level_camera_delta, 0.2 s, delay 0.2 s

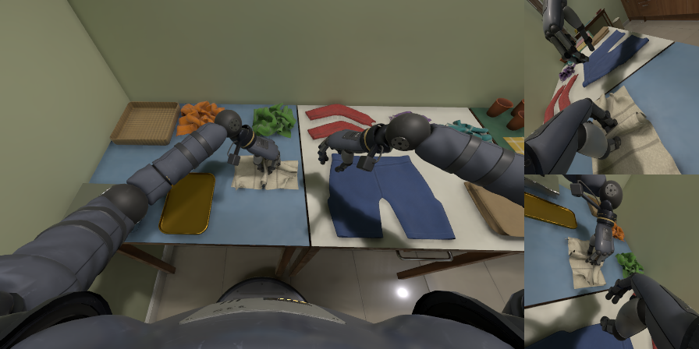R 200 502 360, 0 100 0, -70 0 71, 30, tips 15 24 124, 24 69 126, 6 70 125, -10 40 66, -21 39 60. L 15 600 407, 0 100 0, -100 0 0, 6, tips 15 -34 124, 24 -53 126, 6 -56 125, -10 -40 66, -21 -39 60. Base. Head 0 57. Camera 615, 0 84 54, 100 0 0

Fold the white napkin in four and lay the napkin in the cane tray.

R500500500500500500501i500500500m500500500r500500500l501500500 L499503500500500501494t500494500i499506499m500508500r500500500l501500499 B500500500
